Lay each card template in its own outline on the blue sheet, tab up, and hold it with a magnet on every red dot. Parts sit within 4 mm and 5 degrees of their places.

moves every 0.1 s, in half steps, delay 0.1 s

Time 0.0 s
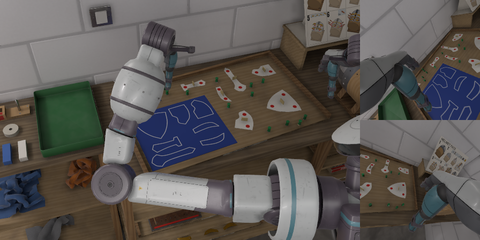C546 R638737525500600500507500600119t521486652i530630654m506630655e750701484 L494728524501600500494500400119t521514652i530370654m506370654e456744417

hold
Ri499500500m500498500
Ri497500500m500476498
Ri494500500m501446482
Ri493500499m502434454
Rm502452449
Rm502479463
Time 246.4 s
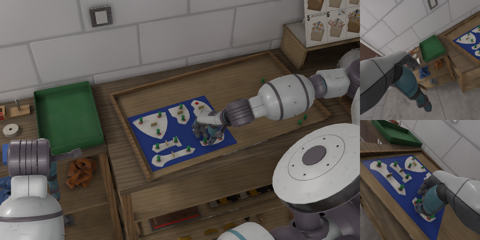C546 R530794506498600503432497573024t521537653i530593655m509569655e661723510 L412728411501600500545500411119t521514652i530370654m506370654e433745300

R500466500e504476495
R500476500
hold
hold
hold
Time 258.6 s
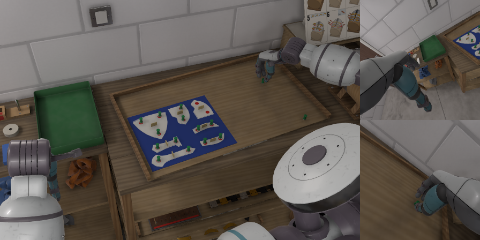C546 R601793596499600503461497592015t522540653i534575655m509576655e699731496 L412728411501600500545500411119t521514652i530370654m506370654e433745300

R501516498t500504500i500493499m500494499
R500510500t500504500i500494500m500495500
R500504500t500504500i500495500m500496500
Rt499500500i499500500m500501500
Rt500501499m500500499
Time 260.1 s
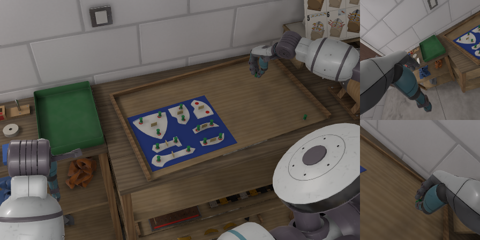C546 R588782590499600503451496587005t522544653i533569654m509570654e696727498 L412728411501600500545500411119t521514652i530370654m506370654e433744300

R415500460500462500500
R416502462499462502500
R416502462499462502500
R416502462499462502500e453502522
R416500462500462500500e449502521
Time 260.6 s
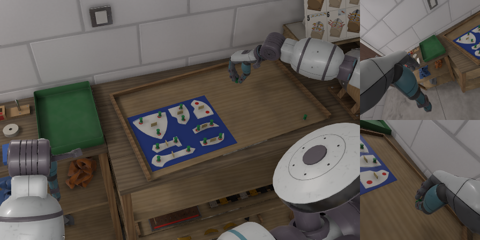C546 R566782580498600503425496566005t522544653i533569654m509570654e686728503 L413728411501600500545500411119t521514652i530370654m506370654e433744300

R416500462500462500500e446508522
R416500462499462502500e444508520
R416502462497462500500
R416500462499462502500
R415506460500462500500
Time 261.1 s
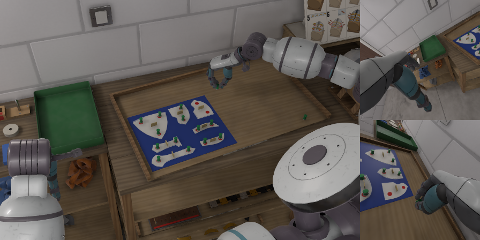C546 R544782570497600501407497536005t522544653i533569654m509570654e671729508 L413728411501600500545500411119t521514652i530370654m506370654e433744300

R415510463500464500500e430518517
R425534466500472500500e434516515
R441556472499484502500
R466558485499492502500
R489548494
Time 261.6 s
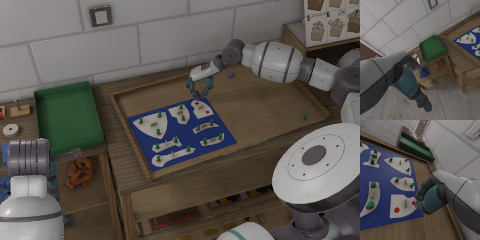C546 R525791561497600500401497513005t522544653i533569654m509570654e655734513 L412728411501600500545500411119t521514652i530370654m506370654e433744300

R500526500
hold
hold
hold
Rt500501500
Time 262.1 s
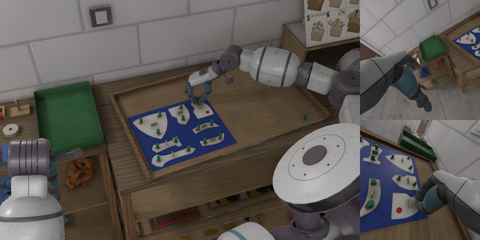C546 R524795561497600500401497512005t522544653i533569654m509570654e654738513 L412728411501600500545500411119t521514652i530370654m506370654e433745300

hold
R502500501500498500500t500499500i500501500m500501500
hold
R500500500t500499500i500502500m500501500
R500498500t500498500m500502500
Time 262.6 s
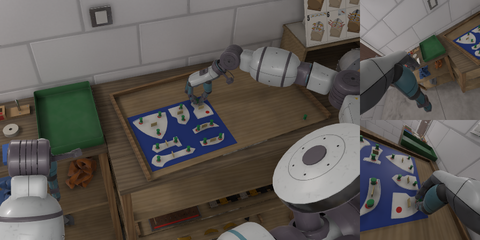C546 R524795561497600500401497511007t522543653i533569654m509571654e654738513 L412728411501600500545500411119t521514652i530370654m506370654e433745300

R500494500500502500500t500497500i500503500m500504500
R500488500t500494500i500508500m500507500
R500480500t500496500
R500470497
R499460479500502500500m500502500e507470498
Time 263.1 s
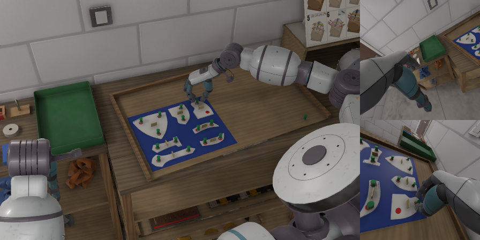C546 R524792561497600500401497512020t521537653i533577654m509578654e654738513 L412728411501600500545500411119t521514652i530370654m506370654e433745300

R499454454500508500500i500501500
R501464423500518500500
R502484398500528500500
R499496386500534500500e537450488
R500502387500534500500e527452488
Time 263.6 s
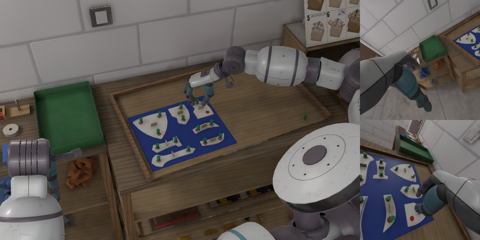C546 R524784544497600501404497527021t521537653i533579654m509579654e660729511 L413728411501600500545500411119t521514652i530370654m506370654e433745300

R499510399500528500500e510470493
R500518417498522499500e502484497
R500522447497512500500
R500522477
R499516494
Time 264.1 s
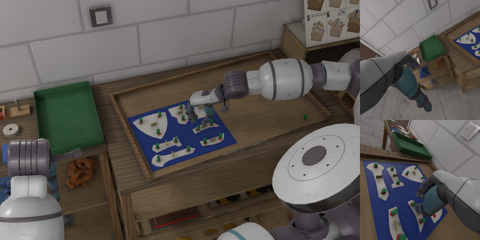C546 R524788523497600502411496545021t521537653i533579654m509579654e663721509 L412728411501600500545500411119t521514652i530370654m506370654e433745300

R500506500
hold
R500500500
R500502500t500501500m500499500
R500512500500502500500t500504500i500497500m500496500
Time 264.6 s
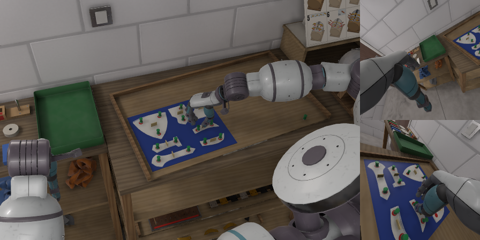C546 R524789523497600502411497545021t521537653i533579654m509579654e663723510 L412728411501600500545500411119t521514652i530370654m506370654e433745300

R500520500
R500524500t500504500i500497500m500496500
R500524500t500504500i500497500m500496500
R500518500i500497500m500496500
R500510500t500504500i500496500m500496500
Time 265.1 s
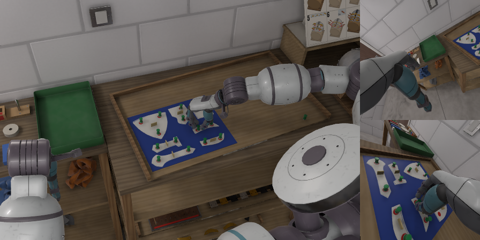C546 R524794523497600502411497546011t522543653i533575654m509573654e663725510 L412728411501600500545500411119t521514652i530370654m506370654e433745300

Rt500499500i500496500m500496500
Ri500496500m500496500
Ri500496500m500496500
Ri500496500m500501500
Rt500501500i500501500m500500499
Rt500502500i500501500
Rm500499500
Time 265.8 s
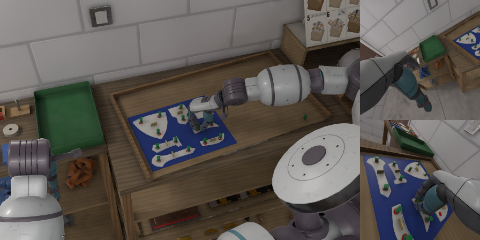C546 R524795523497600502411497546007t522542653i534570655m509569654e663726510 L412728411501600500545500411119t521514652i530370654m506370654e433745300

hold
Ri500499500m500498500
R496500499
R492500501t500502500
hold
Rt500502499
hold
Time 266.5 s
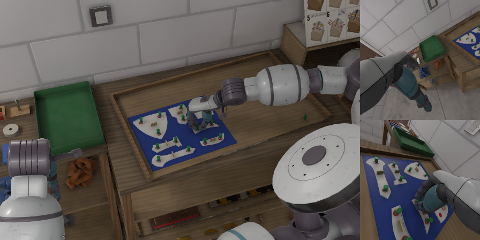C546 R523795523497600502411497546006t522543654i534570655m509569654e662726510 L412728411501600500545500411119t521514652i530370654m506370654e433745300

hold
hold
Rt500501500
Rm500499500
Rt500499500i500501500m500501500
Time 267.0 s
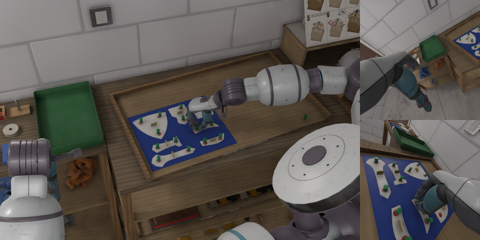C546 R523795523497600502411497546006t522543653i534570655m509568654e662726510 L412728411501600500545500411119t521514652i530370654m506370654e433745300

Rt500500499
Rt500501500
Rt500501500
Ri500499500m500499500
Rt499494500i498507500
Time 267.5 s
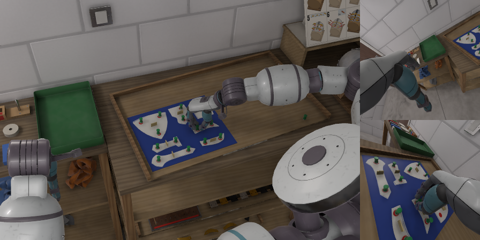C546 R523795523497600502411497546007t522543653i534571655m509570655e662726510 L412728411501600500545500411119t521514652i530370654m506370654e433745300

Rt499490499
Ri498507500
Rt500498500i497507500
Rt500502501i498507500
Ri499507500
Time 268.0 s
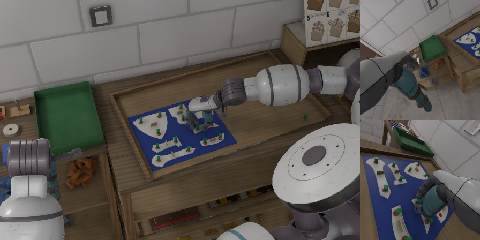C546 R523795523497600502411497546019t521534652i531579655m509569655e662726510 L412728411501600500545500411119t521514652i530370654m506370654e433745300

Ri500508500
Ri500508500
Ri500507500
hold
hold
